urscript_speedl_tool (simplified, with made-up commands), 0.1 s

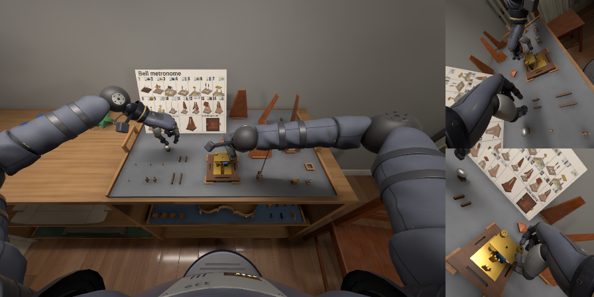R 27 509 396, 1 100 0, -23 1 97, 9, tips 18 30 106, 18 64 107, 7 44 74, -10 40 66, -22 39 59. L -202 444 406, 0 100 0, -97 0 -26, 7, tips 15 -31 124, 15 -63 125, 6 -44 74, -10 -40 66, -21 -39 60. Base. Head 0 50. Camera 1410, 0 77 64, 100 0 0

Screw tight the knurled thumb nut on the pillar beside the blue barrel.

right: speedl(in_tool([0.000, 0.000, 0.000, 0.03, 0.01, -1.68]), a=5)
right: rq_move(232)
right: set_thumb([0.000, 0.000, 0.000])
right: set_index([0.000, 0.000, 0.000])
right: set_middle([0.000, 0.000, 0.000])
right: set_ring([0.000, 0.000, 0.000])
right: set_little([0.000, 0.000, 0.000])
left: speedl(in_tool([0.000, 0.000, 0.000, 0.00, 0.00, 0.00]), a=5)
left: rq_move(237)
left: set_thumb([0.000, 0.000, 0.000])
left: set_index([0.000, 0.000, 0.000])
left: set_middle([0.000, 0.000, 0.000])
left: set_ring([0.000, 0.000, 0.000])
left: set_little([0.000, 0.000, 0.000])
set_base([0.000, 0.000, 0.00])
set_head([0.00, 0.00])
